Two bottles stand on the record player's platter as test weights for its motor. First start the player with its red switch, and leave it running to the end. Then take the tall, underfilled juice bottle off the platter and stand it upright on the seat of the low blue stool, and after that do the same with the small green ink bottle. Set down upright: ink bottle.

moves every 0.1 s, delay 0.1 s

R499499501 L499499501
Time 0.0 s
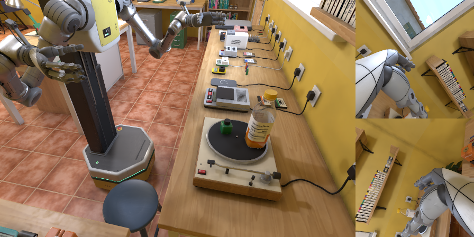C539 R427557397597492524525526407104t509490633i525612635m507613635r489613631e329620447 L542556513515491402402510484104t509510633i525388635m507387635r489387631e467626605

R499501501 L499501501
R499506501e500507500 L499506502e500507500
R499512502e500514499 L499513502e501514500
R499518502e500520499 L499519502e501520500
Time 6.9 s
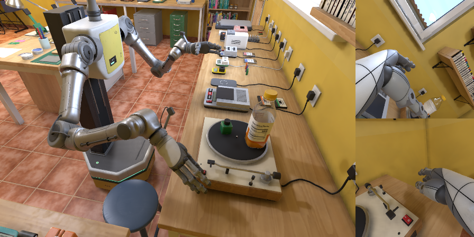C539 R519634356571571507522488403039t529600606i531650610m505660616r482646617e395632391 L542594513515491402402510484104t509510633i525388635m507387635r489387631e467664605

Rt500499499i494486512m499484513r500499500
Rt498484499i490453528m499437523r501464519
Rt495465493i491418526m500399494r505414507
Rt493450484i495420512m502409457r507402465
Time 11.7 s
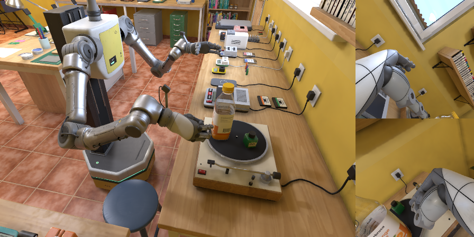C539 R530614383578544544549500413000t522547587i519552635m507547580r489543571e402635393 L542594513515491402402510484104t509510633i525388635m507387635r489387631e467664605

hold
hold
hold
hold
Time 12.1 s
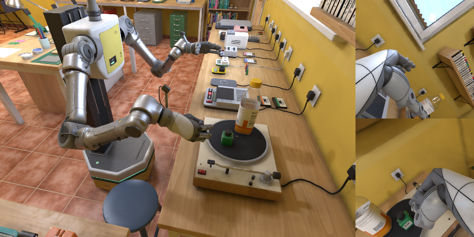C539 R530614383578544544549500413000t522547587i519552635m507547580r489543571e402635393 L542594513515491402402510484104t509510633i525388635m507387635r489387631e467664605

hold
hold
hold
hold
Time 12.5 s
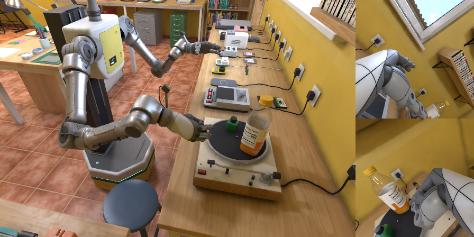C539 R530614383578544544549500413000t522547587i519552635m507547580r489543571e402635393 L542594513515491402402510484104t509510633i525388635m507387635r489387631e467664605

hold
hold
hold
hold
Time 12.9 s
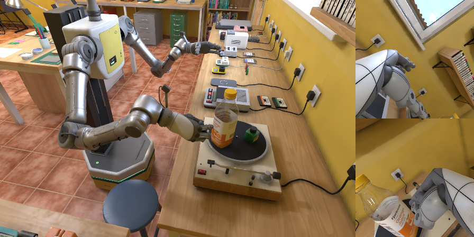C539 R530614383578544544549500413000t522547587i519552635m507547580r489543571e402635393 L542594513515491402402510484104t509510633i525388635m507387635r489387631e467664605

hold
hold
hold
hold
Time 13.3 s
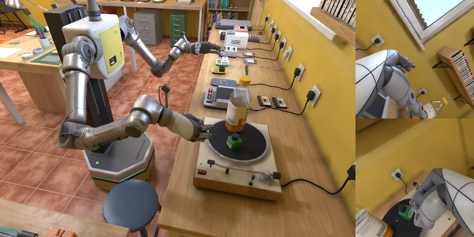C539 R530614383578544544549500413000t522547587i519552635m507547580r489543571e402635393 L542594513515491402402510484104t509510633i525388635m507387635r489387631e467664605

hold
hold
hold
hold
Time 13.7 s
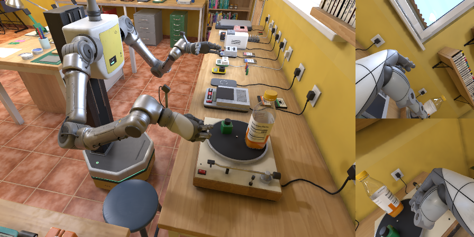C539 R530614383578544544549500413000t522547587i519552635m507547580r489543571e402635393 L542594513515491402402510484104t509510633i525388635m507387635r489387631e467664605

hold
hold
hold
hold
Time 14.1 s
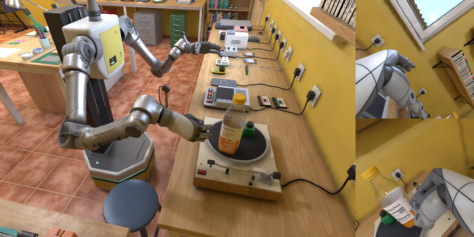C539 R530614383578544544549500413000t522547587i519552635m507547580r489543571e402635393 L542594513515491402402510484104t509510633i525388635m507387635r489387631e467664605

hold
hold
hold
Rt500501504i499507502m500500501
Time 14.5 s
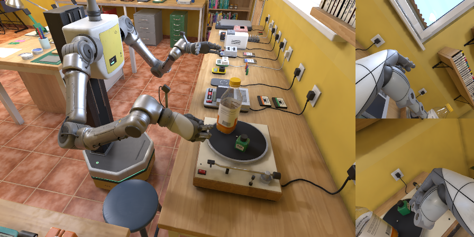C539 R530614383578544544549500413000t522547587i519552635m507547580r489543571e402635393 L542594513515491402402510484104t509510633i525388635m507387635r489387631e467664605

Rt497494525i498532504m499507512r499501507
Rt491471543i500561496m498534537r498514534
Rt486438537i506576479m499570537r497557549
Rt487422504i507559474m501584516r498592529
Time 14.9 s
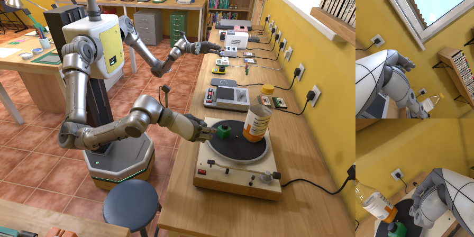C539 R530614383578544544549500413033t517532623i517598636m505565609r488549595e402635393 L542594513515491402402510484104t509510633i525388635m507387635r489387631e467664605

Rt492443485i506528482m502560495r501577504
Rt497474484i503508493m501527491r503539489
Rt499491492i502503497m500509495r502513493
Rm500504498r501509495
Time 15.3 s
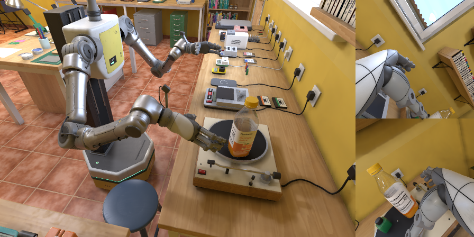C539 R530614383578544544549500413104t506463617i524640614m506640614r489636613e402635393 L542594513515491402402510484104t509510633i525388635m507387635r489387631e467664605

Rt500498498
Ri500500499
hold
hold
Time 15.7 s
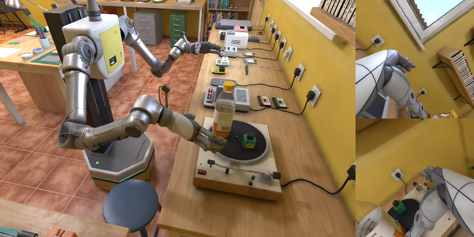C539 R530614383578544544549500413104t506461615i525642612m506643612r489643609e402635393 L542594513515491402402510484104t509510633i525388635m507387635r489387631e467664605

hold
hold
hold
hold
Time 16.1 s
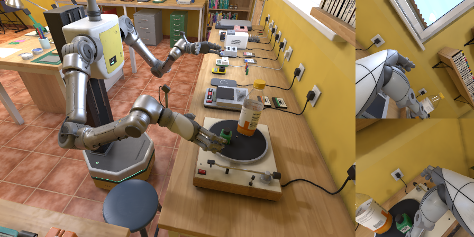C539 R530614383578544544549500413104t506461615i525642612m506643612r489643609e402635393 L542594513515491402402510484104t509510633i525388635m507387635r489387631e467664605

hold
hold
hold
hold
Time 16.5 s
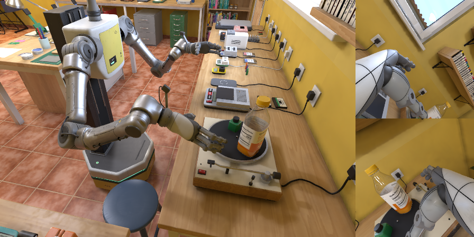C539 R530614383578544544549500413104t506461615i525642612m506643612r489643609e402635393 L542594513515491402402510484104t509510633i525388635m507387635r489387631e467664605

hold
hold
hold
hold
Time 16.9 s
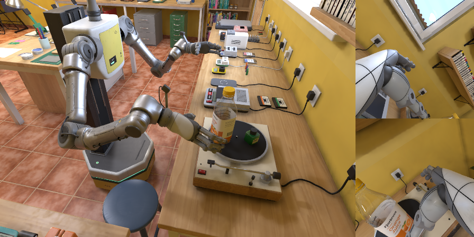C539 R530614383578544544549500413104t506461615i525642612m506643612r489643609e402635393 L542594513515491402402510484104t509510633i525388635m507387635r489387631e467664605

hold
hold
hold
hold
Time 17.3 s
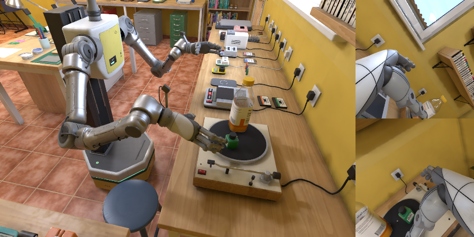C539 R530614383578544544549500413104t506461615i525642612m506643612r489643609e402635393 L542594513515491402402510484104t509510633i525388635m507387635r489387631e467664605

hold
hold
hold
hold
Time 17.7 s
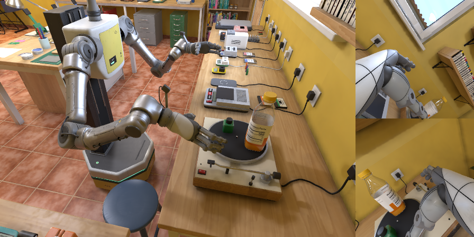C539 R530614383578544544549500413104t506461615i525642612m506643612r489643609e402635393 L542594513515491402402510484104t509510633i525388635m507387635r489387631e467664605

hold
hold
hold
hold
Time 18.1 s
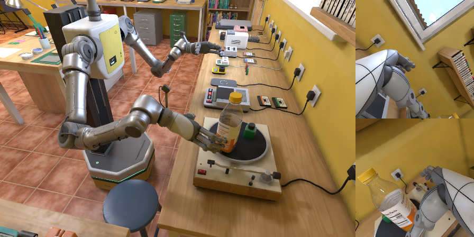C539 R530614383578544544549500413104t506461615i525642612m506643612r489643609e402635393 L542594513515491402402510484104t509510633i525388635m507387635r489387631e467664605

hold
hold
hold
hold
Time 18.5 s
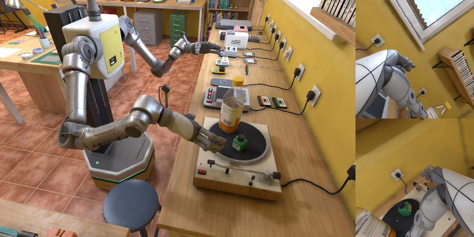C539 R530614383578544544549500413104t506461615i525642612m506643612r489643609e402635393 L542594513515491402402510484104t509510633i525388635m507387635r489387631e467664605

hold
hold
hold
hold
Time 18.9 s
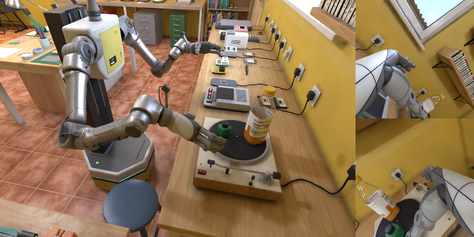C539 R530614383578544544549500413104t506461615i525642612m506643612r489643609e402635393 L542594513515491402402510484104t509510633i525388635m507387635r489387631e467664605

hold
hold
hold
hold
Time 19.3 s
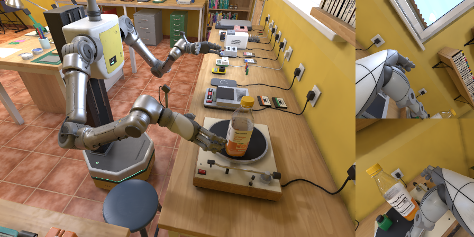C539 R530614383578544544549500413104t506461615i525642612m506643612r489643609e402635393 L542594513515491402402510484104t509510633i525388635m507387635r489387631e467664605

hold
hold
hold
hold
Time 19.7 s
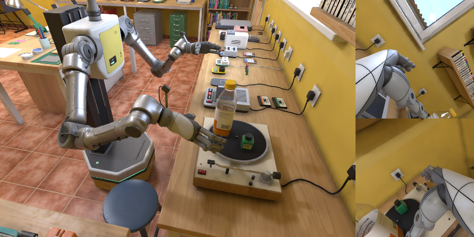C539 R530614383578544544549500413104t506461615i525642612m506643612r489643609e402635393 L542594513515491402402510484104t509510633i525388635m507387635r489387631e467664605

hold
hold
hold
hold
